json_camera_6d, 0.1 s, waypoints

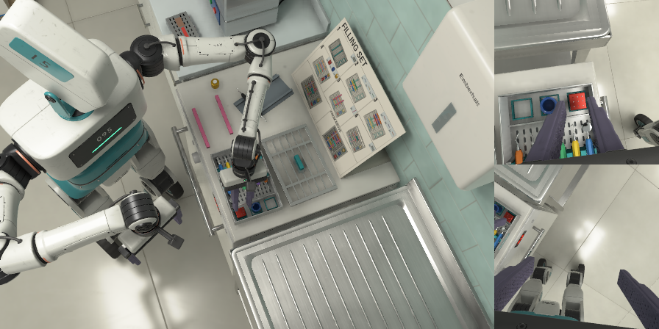R -221 183 1241, -3 35 93, -68 68 -28, 128. L -15 122 1560, -3 65 76, -93 26 -26, 33. Base. Camera 1576, 3 -35 -93
{"right": {"position": [-0.221, 0.183, 1.241], "rotation": [0.731, 0.646, -0.220, -0.682, 0.676, -0.279], "gripper": 0.128}, "left": {"position": [-0.015, 0.122, 1.560], "rotation": [0.365, 0.719, -0.592, -0.931, 0.258, -0.260], "gripper": 0.033}, "base": [0.000, 0.000, 0.000]}

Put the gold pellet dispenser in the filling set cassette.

{"right": {"position": [-0.221, 0.183, 1.241], "rotation": [0.731, 0.646, -0.220, -0.682, 0.676, -0.279], "gripper": 0.128}, "left": {"position": [-0.014, 0.108, 1.522], "rotation": [0.364, 0.720, -0.591, -0.931, 0.257, -0.259], "gripper": 0.033}, "base": [0.000, 0.000, 0.000]}
